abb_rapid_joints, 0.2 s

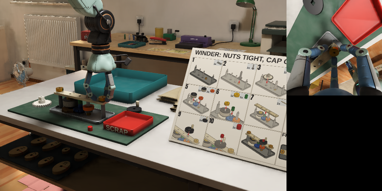R joints 12 35 99 3 39 151, 489 -106 96, 0 1 -100, -97 -25 0, 37, tips 0 -27 146, 23 13 147, -23 14 147. Torso joints 276. Base. Camera -369 -826 460, 80 52 -31, 54 -84 -1
MoveAbsJ [11.9,34.6,99.0,3.0,39.0,151.1], vmax, fine, tool0;
g_MoveTo 37.1;
Set_thumb [0.0,-26.8,146.5];
Set_index [22.6,13.3,146.6];
Set_middle [-23.0,13.6,146.6];
Set_torso [276.3];
Set_base [0.0,0.0,0.0];

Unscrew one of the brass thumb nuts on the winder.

g_MoveTo 27.4;
Set_thumb [0.0,-21.8,146.5];
Set_index [18.6,10.4,146.6];
Set_middle [-19.0,10.5,146.6];
